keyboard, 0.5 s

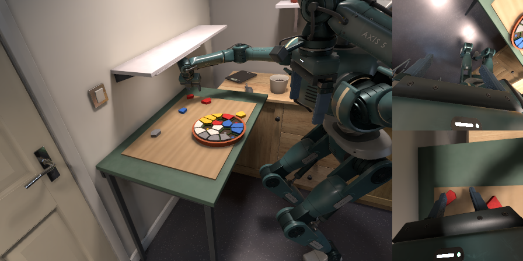R -66 560 1270, 15 85 50, 97 -1 -26, 54. L 225 279 485, 0 100 0, -6 0 100, 110. Base. Camera 626, -5 55 83, 100 10 0

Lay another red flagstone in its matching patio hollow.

R> a22 w10 i1 q3
